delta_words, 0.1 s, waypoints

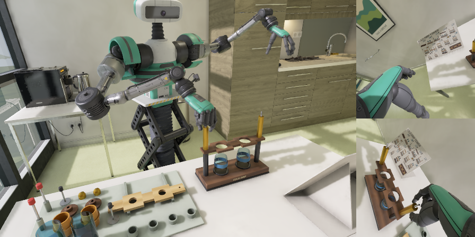R 85 322 675, 1 100 -2, 80 -2 -60, 13, tips 12 28 125, 21 67 126, 6 45 70, -10 42 62, -21 41 56. L 520 104 1097, 0 100 0, -61 0 79, 96, tips 15 12 123, 21 -106 124, 4 -106 125, -13 -107 122, -28 -104 102. Base. Camera 1309, -2 38 92, 100 5 0

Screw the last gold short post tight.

R up 1 near 1 close 13t493511499i508490499m500500499r500500498l500500499 L left 1 near 1 ccw 1 B500500500
